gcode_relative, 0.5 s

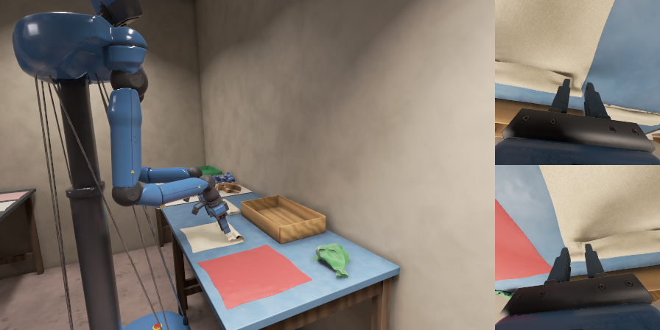R 401 -117 63, 31 0 -95, -4 100 -2, 30. L 397 110 64, 31 0 -95, -4 100 -1, 30. Base. Camera 83 -1223 541, 36 92 -17, 93 -37 -4

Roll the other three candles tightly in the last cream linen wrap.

T1 G91 G1 X-4.8 Y-0.6 Z4.8 A-0.1 B3.2 C0.0 S29.8
T2 G91 G1 X-5.6 Y0.6 Z4.2 A-0.2 B3.3 C-0.1 S29.5
